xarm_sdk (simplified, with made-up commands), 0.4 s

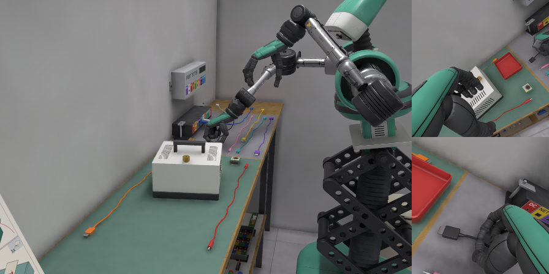R 582 97 5, 1 23 -97, 100 -5 0, 0, tips 18 38 107, 19 52 108, 7 44 67, -10 41 60, -21 40 54. L 373 332 307, 0 0 -100, -100 0 0, 61, tips 15 -9 125, 21 -85 126, 4 -85 125, -12 -86 122, -27 -87 110. Base. Camera 218 1621 538, 24 -92 -30, -97 -26 1
right.set_servo_cartesian([582.4, 96.7, 4.9, -179.8, -13.1, 87.0])
right.set_gripper_position(0)
right.move_thumb(17.8, 38.1, 106.7)
right.move_index(19.5, 52.0, 108.5)
right.move_middle(6.8, 43.8, 66.9)
right.move_ring(-10.0, 41.4, 59.8)
right.move_little(-21.3, 40.3, 54.0)
left.set_servo_cartesian([373.4, 331.7, 307.4, 180.0, 0.0, -90.1])
left.set_gripper_position(536)
left.move_thumb(15.3, -9.3, 124.5)
left.move_index(20.9, -84.9, 125.6)
left.move_middle(4.1, -84.7, 125.3)
left.move_ring(-12.4, -85.6, 121.6)
left.move_little(-27.0, -87.1, 109.5)
base.move(0.0, 0.0, 0.0)

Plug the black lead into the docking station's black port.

right.set_servo_cartesian([582.4, 94.2, -2.3, -179.9, -13.2, 87.1])
right.move_thumb(17.6, 41.0, 105.5)
right.move_index(20.0, 48.7, 106.3)
right.move_ring(-10.1, 41.6, 60.1)
right.move_little(-21.4, 40.3, 54.8)
left.set_servo_cartesian([373.1, 331.7, 307.5, 180.0, 0.0, -90.1])
left.set_gripper_position(538)
left.move_thumb(15.4, -8.9, 124.5)
left.move_index(20.9, -84.4, 125.6)
left.move_middle(4.1, -84.4, 125.3)
left.move_ring(-12.4, -85.8, 121.6)
left.move_little(-27.0, -87.2, 109.5)
base.move(0.2, 0.0, 0.0)
